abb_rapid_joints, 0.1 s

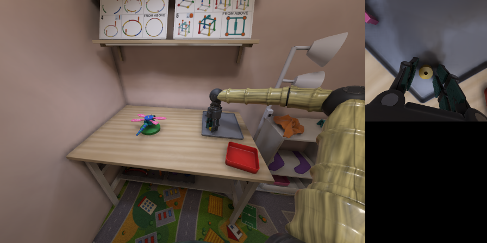R joints 128 61 45 101 -74 -77 -67, 722 -447 29, -1 0 -100, -99 -15 1, 46. Torso joints 402. Base. Head -19 33. Camera 134 -30 531, 79 -27 -55, -32 -95 0
MoveAbsJ [127.9,60.7,45.4,101.0,-74.0,-77.2,-67.4], vmax, fine, tool0;
g_MoveTo 45.7;
Set_torso [402.3];
Set_base [0.0,0.0,0.0];
Set_head [-18.9,33.2];

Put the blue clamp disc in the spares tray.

MoveAbsJ [127.9,60.9,45.8,101.1,-74.1,-77.5,-67.3], vmax, fine, tool0;
Set_base [0.1,0.0,0.0];
Set_head [-18.8,33.2];
